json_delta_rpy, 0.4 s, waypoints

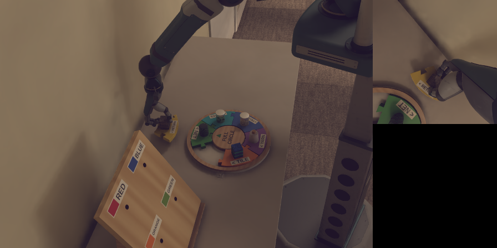R 496 388 954, -54 -25 -80, 73 34 -60, 23, tips 15 38 122, 23 74 94, 4 78 99. Base. Camera -274 1238 2039, 45 -56 -70, -83 -55 -9

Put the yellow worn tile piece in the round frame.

{"arm": {"position": {"x": -54.1, "y": 4.6, "z": 59.9}, "rotation": {"roll": -0.4, "pitch": 0.2, "yaw": -37.1}, "grip": 0.09, "thumb": {"thumb_x": 1.3, "thumb_y": 12.4, "thumb_z": -4.9}, "index": {"index_x": -0.1, "index_y": -1.6, "index_z": -0.2}, "middle": {"middle_x": 0.0, "middle_y": -1.7, "middle_z": -0.1}}, "base": {"forward": -0.1, "left": 0.0, "turn_left": 0.0}}
